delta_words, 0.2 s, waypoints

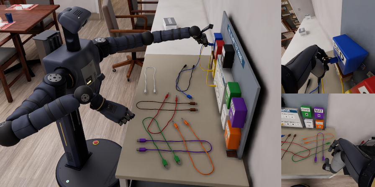R -97 715 857, 22 86 45, 90 0 -43, 14, tips 17 26 107, 18 67 108, 6 43 75, -10 40 67, -21 39 59. L 442 763 1659, 51 86 3, -12 10 -99, 0, tips 11 -46 103, 20 -49 105, 6 -45 63, -10 -43 56, -22 -42 51. Base. Camera 941, -2 57 82, 100 4 0

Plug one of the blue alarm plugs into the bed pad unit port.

R right 3 down 2 near 1 tipaway 0 open 1t500500500i499501500m500500501r500500500l501500500 L right 2 up 1 near 2 cw 1t512475476i507527473m500501501r500500500l501501501 B500500499
